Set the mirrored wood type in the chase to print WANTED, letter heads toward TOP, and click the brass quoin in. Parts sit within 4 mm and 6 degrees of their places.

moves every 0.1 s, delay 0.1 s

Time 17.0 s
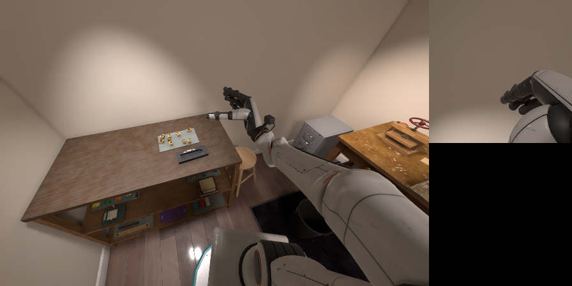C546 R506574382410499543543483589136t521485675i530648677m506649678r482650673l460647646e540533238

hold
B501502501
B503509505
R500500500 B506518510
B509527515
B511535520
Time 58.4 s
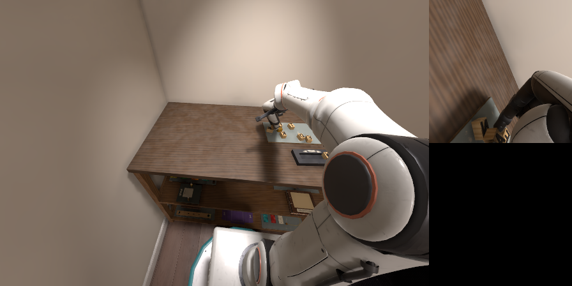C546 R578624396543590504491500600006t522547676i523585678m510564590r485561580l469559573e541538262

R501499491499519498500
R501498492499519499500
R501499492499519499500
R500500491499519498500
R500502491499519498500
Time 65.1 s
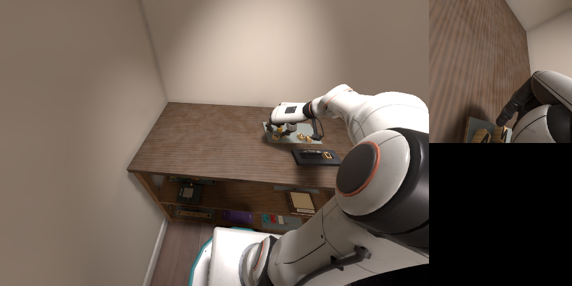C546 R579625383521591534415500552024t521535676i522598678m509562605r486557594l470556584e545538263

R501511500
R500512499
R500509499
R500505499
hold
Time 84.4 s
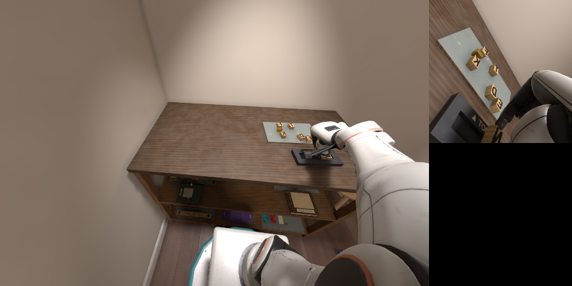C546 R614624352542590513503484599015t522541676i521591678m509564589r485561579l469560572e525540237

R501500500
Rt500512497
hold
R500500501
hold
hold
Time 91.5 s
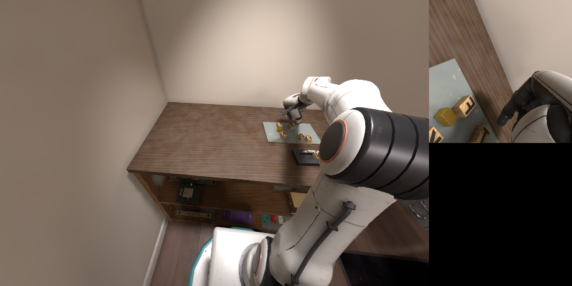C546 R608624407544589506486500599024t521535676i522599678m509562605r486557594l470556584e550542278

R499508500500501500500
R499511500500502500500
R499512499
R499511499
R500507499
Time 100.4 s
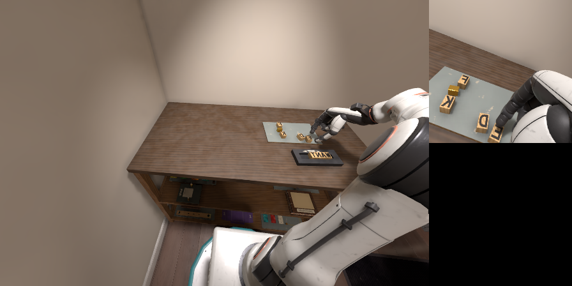C546 R622622375465593505515501599022t522536676i522598678m509562605r486557593l470555584e568545276

R504506508502502510500
R502505504501501505500
R501502501501501502500
hold
hold
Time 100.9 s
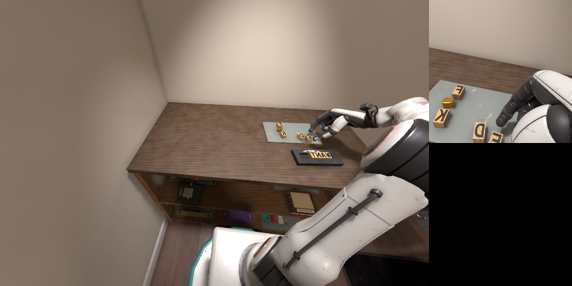C546 R623624379453588508517500599022t522536676i522598678m509562605r486557593l470555584e573548279

hold
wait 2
R498499499
hold
hold
R499500500
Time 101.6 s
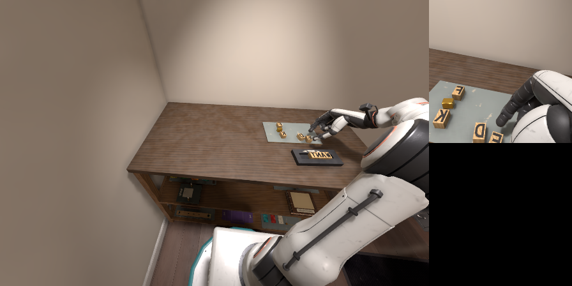C546 R623624379453588508517500599022t522536676i522598678m509562605r486557593l470555584e572548278

R499501501
R499503502
R500507503
R500510503
R500512502
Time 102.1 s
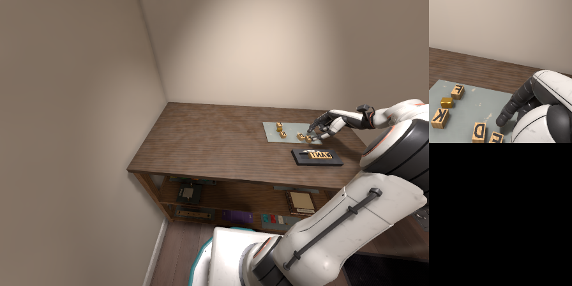C546 R623628380453588508517500599022t522536676i522598678m509562605r486557593l470555584e574549280

R499511500
R499509499
R499506499
R500502499
hold
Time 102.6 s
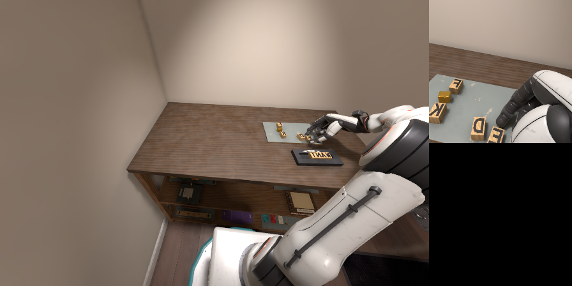C546 R623632381453588508517500599022t522536676i522598678m509562605r486557593l470555584e574550281

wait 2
Rt500504501i500495500
hold
Rt500504500i500495500
Ri500498499
Rt500506498i500494498m500500498r500500499l500500499
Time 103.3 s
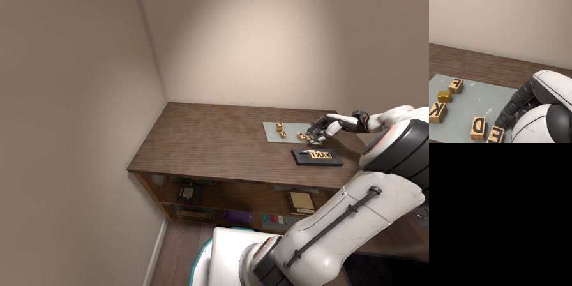C546 R623632381453588508517500599017t522540677i522594678m509562605r486557593l470555584e574550280

Rt501511497i501490497m500499495r500500496l501500496
Rt501513497i501488497l501501496
Rm500500495r500500496l501501496
Rm500500495r500500496l501501496
Rr500501496
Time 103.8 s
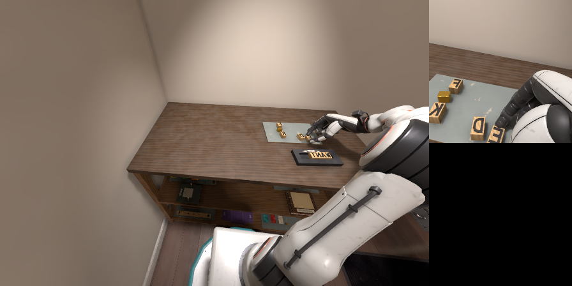C546 R623632381453588508517500599014t522542676i522592677m509561599r486557588l470556579e574550280

R499496499m500500496r500501496l500501497
R499492499m500500496r500501496l500501497
R498484497m500500496r499501496l500501497
R495475492501499500500m500501496r499501497l500501497
R489473481503497499500
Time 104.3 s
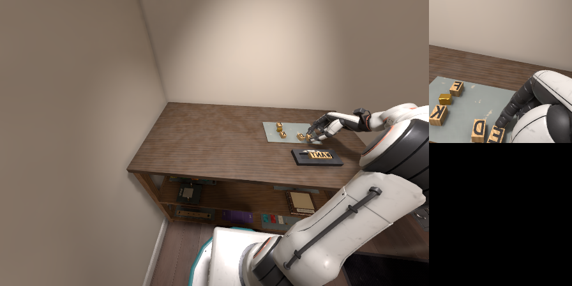C546 R623627380453588508517500599014t522542676i522592677m510561592r486558582l470558574e572548278

R480481468505495499500t500511497m500502498r500502498l500501499
R473490459506494500500
R472496455506494500500
R474501458506494501500m500501499r499502499
R477505464505495501500
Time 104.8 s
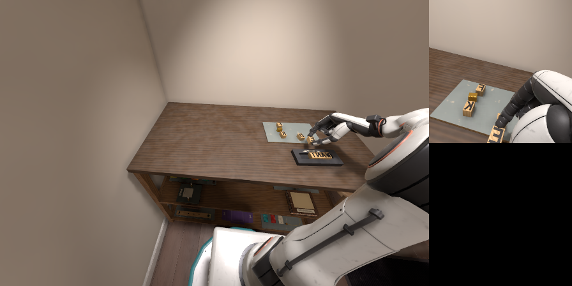C546 R611621361455588514509489599015t521542676i521592677m510564590r486560580l469559573e558540265

R483507474503495501500
R490508486
R496508494
hold
hold
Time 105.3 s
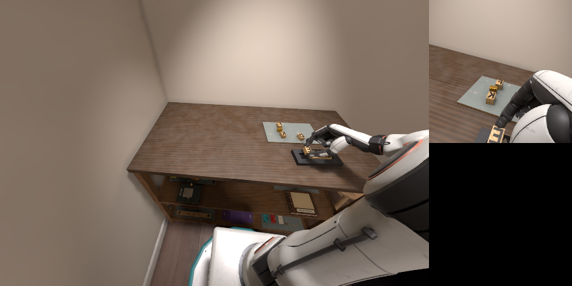C546 R605624352453587516504484599015t521542676i521592677m510564589r485561580l469559573e555539262

hold
hold
hold
R500500500
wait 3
R501505499
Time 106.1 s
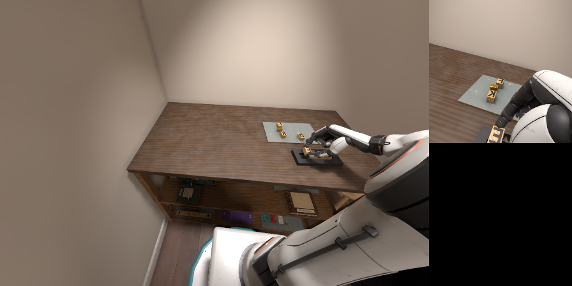C546 R605625352453587515504485599015t521542676i521592677m510564589r485561580l469559573e555539262

R502510499
R505508499
R507504499
R507501499502500499500
R506501499
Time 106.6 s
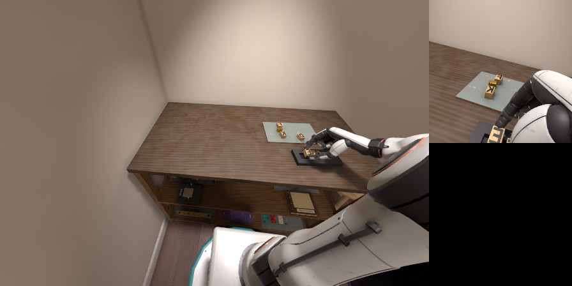C546 R608628352453587516504484599015t521542676i521592677m510564589r485561580l469559573e558540263

R503503499501501500500
R500505499
R499504498499500500500
R500501498497500500500
R499501501491500500500
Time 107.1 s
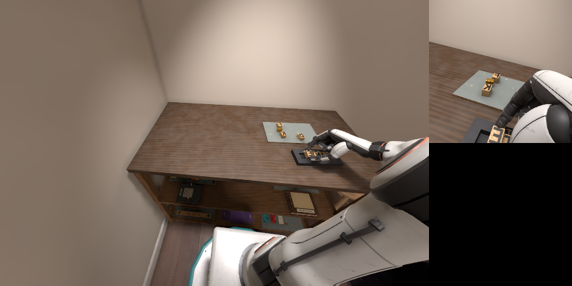C546 R609630351453587516504484599015t521542676i521592677m510564589r485561580l469559573e559540264

R499501504487500499500
R500502504489499499500
R500502503493499500500
hold
R499501500500500500500
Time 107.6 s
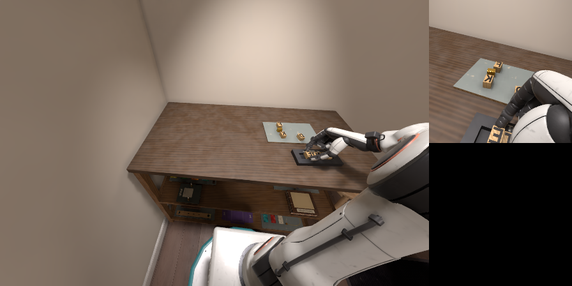C546 R609631352453588501504501600015t521542676i521592677m510564589r485561580l469559573e561541266

hold
R499501499501500500500
hold
R499501500
Rt500508498i501491498
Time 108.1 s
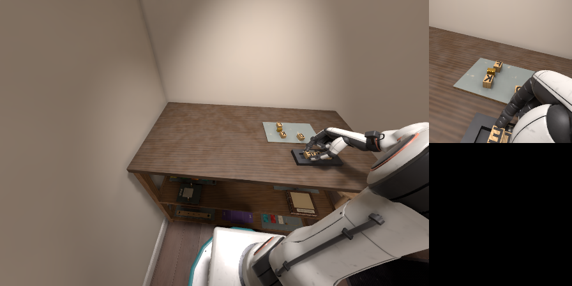C546 R609631352453588501504501600015t521542676i521592677m510564589r485561580l469559573e561541266

Rt500503499i500497499
Rt500499500i500501500
Rt500499500i500502500
Rt500498500i500502500
Rt500498500i500503500
Rt500497500
Ri500503500
Rt499497500
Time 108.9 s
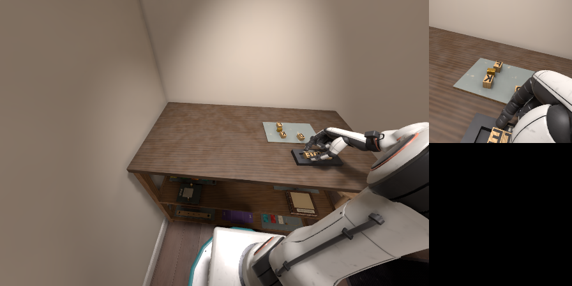C546 R609631352453588501504500600020t522539676i522595677m510564589r485561580l469559573e561541266

Rr501500500l499500500
R499500499i500502501
R499498499t499496501i500503501m499498517r501496514l501496512
R500496499t500501500i500500501m499497516r500496514l502496512
R500493500t500499501i500500501m499499512r499498508l501500506
R500490501i500499500r499500503l501500502
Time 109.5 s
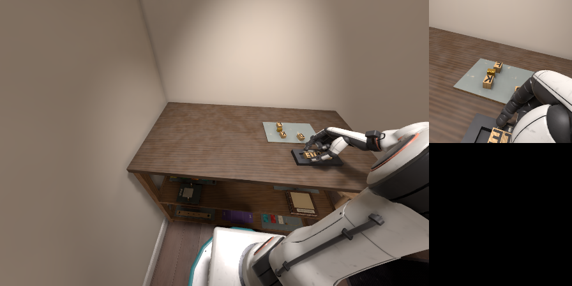C546 R609630352453588502504500600021t521537676i522598678m509561604r486557592l469556583e561541266

R500484506
R502480513500498500500
R505484526500496500500
R508491538500494500500i499500500
R508497544500493501500
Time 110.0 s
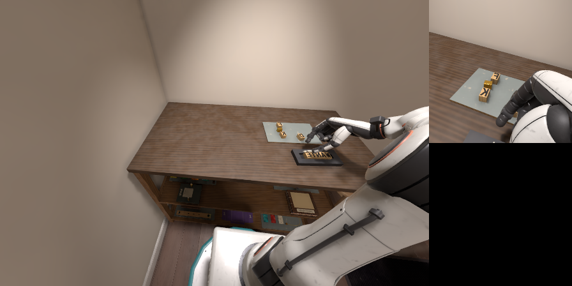C546 R611622363453588499498501600023t521535677i522598678m509562605r486557594l470555584e566544272

R508500543501494500500
R507503537501495500500
R506505529501496500500
R504506518
R502505509
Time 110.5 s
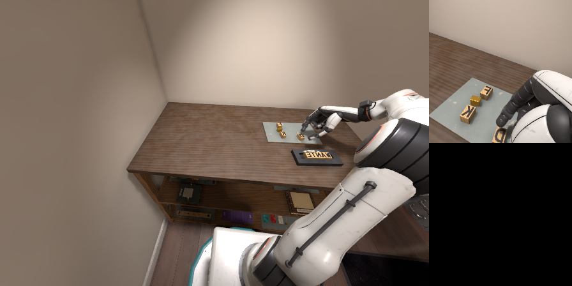C546 R615624380453588493488501599023t521535677i521598678m509562605r486557594l470555584e577553285

R500503503
hold
hold
hold
hold
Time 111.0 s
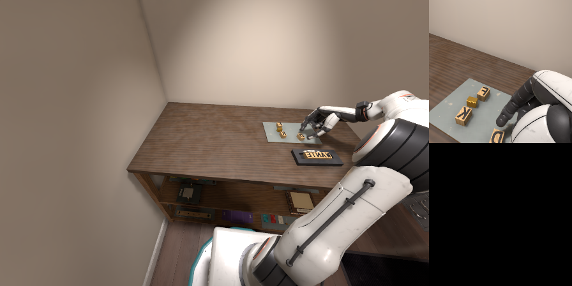C546 R615625382453588495489500599023t521535677i521598678m509562605r486557594l470555584e577553286

hold
hold
R499498498
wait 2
R499500499500499500500
hold
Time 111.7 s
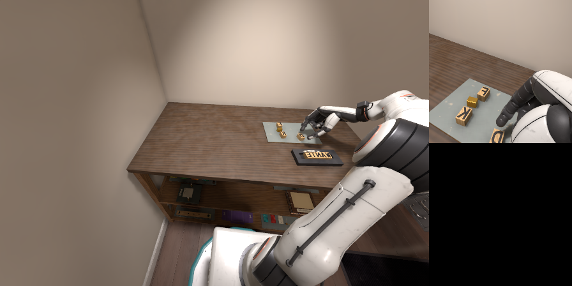C546 R615624381453588495489500599023t521535677i521598678m509562605r486557594l470555584e577553286

R499500501
R499501502i501500500
R499504505
R499507507
R498510507i499500500
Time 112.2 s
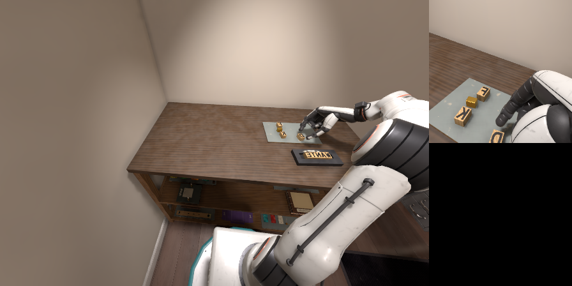C546 R615627384453588494488500599023t521535677i523598678m508562605r486557594l470555584e578555287

R499513503
R499511500
R499508499
R499504499
hold
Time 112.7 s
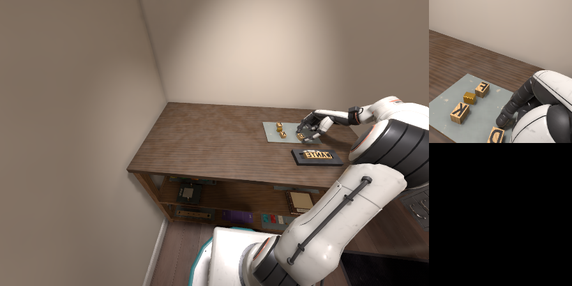C546 R615632385453588494488500599023t521535677i522598678m508562605r486557594l470555584e579556289

R500499499
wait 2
R499498499t500506500i499494500
R499497498
Rt500506500i500494500
Rt500503499i500496499
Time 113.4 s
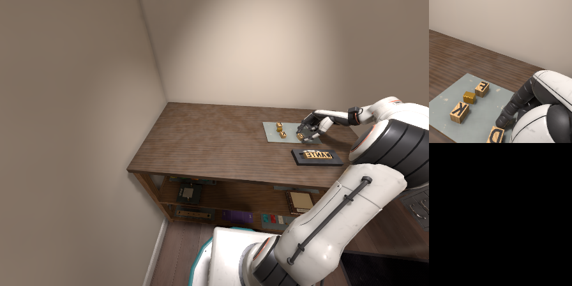C546 R615632385453588494488500599016t521540677i521594679m509562605r486557594l470555584e579555288

Rt500506498i501492498m500500498r500500498l500501498
R500498499t501511497i502488497m500500495r500500496l501500496
R500493499t501513497i502488497r500500496l501501496
R499487498i501488497m500500495r500500496l501501496
R496478493501500500500m500500496r500500496l501501496
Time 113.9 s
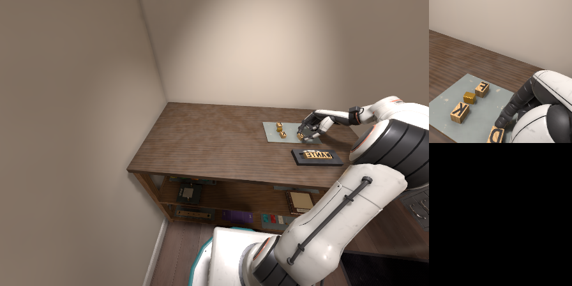C546 R615630384453588494488500599014t521542676i522592678m509562600r486557590l470556580e578555288

R493472485502502500500m500500496r500501496
R487477469504504500500m500500496r500501496l500501497
R481487456506505500500m500500496r500501496l500501497
R478495450506506501500m500500496r500501496l500501497
R478499450506506501500m500501496r500501497l500501497
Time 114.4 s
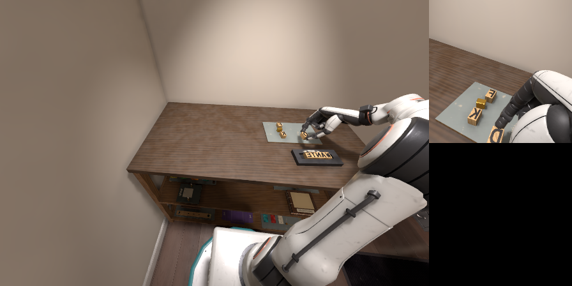C546 R608620370453588504495492600014t521542676i521592678m509562593r486558583l470558575e564543271

R481504455505505501500
R484507464504503501500m500502498r499502498l500501499
R490510477502501501500
R495510489500500501500
R498507497r500502499
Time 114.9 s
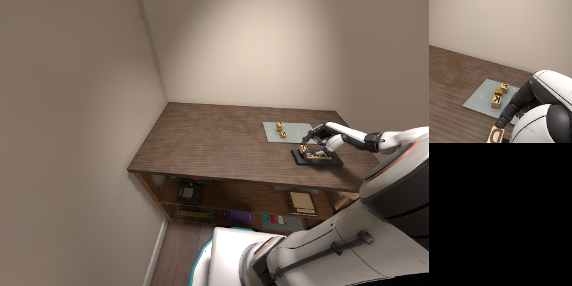C546 R600624352453587516503483599015t521542676i521592678m509564589r486560580l469559572e552539260

hold
R500500500
hold
hold
hold
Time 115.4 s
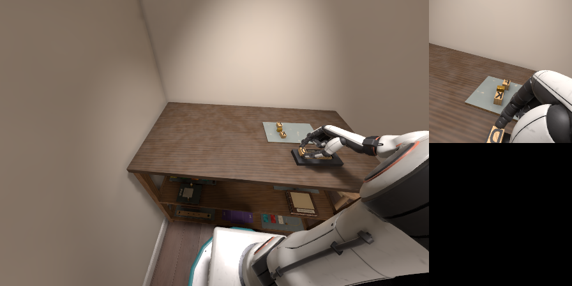C546 R600625352453587515503484599015t521542676i521592678m509564589r486561579l469559572e552539261

R500504500
R500508500
R503508500
R507504500500500499500
R508501499501500499500
R506500499502501499500
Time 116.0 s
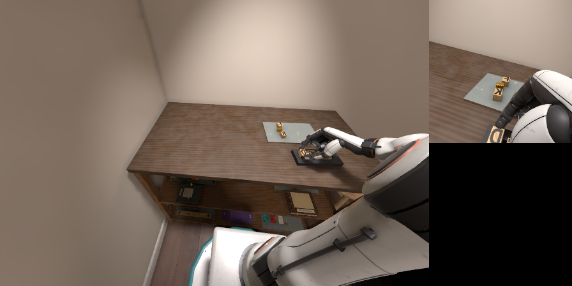C546 R602628352453587515502484599015t521542676i521592678m509564589r486561579l469559572e555539262

R503503499
R501505499
R500505498499500500500
R500502498496500500500
R500501501491500500500
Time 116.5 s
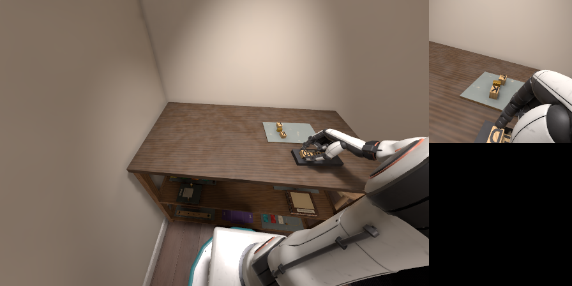C546 R604630351453587516503484599015t522542676i521592678m509564589r486561579l469559572e556539262

R500501504487500500500
R500502504489500500500
R499502503493500500500
R499501501
R499501500500500500500
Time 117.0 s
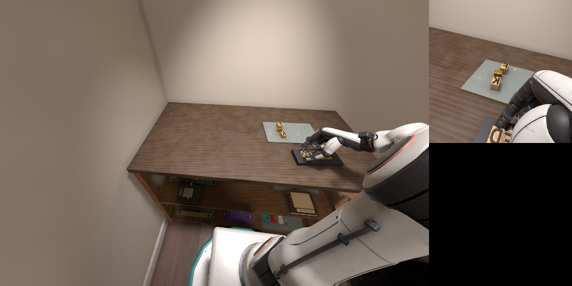C546 R603631352453588501503501600015t522542676i521592678m509564589r486561579l469559572e557540265

hold
hold
Rt501506499i501494499
Rt500499500i500499500
Ri500501500
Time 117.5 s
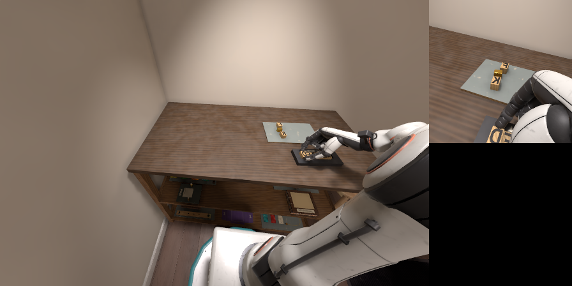C546 R604631352453588501503501600016t522541677i522592678m509564589r486561579l469559572e557540265

Rt500499500i500502500
Rt500499500i500503500
Rt500497500i500503500
Rt500495500i500505500m500497504r500498505l501497503
Rt499494500i499506500m500499505l501497505
Rm500498511r500497509l501498508
